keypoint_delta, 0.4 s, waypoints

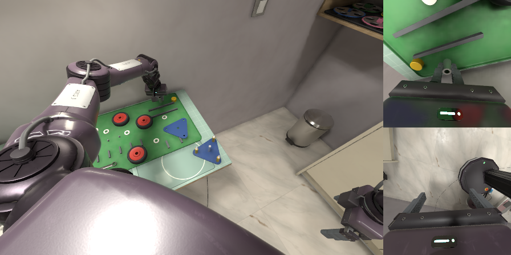R 406 499 49, -1 100 0, -70 0 -71, 110. L -192 637 673, 0 96 29, -100 0 0, 21. Base. Head 30 54. Camera 1471, 0 81 58, 100 0 0

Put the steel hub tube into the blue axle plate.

R500500500 L462485470508499501493499501 E500500
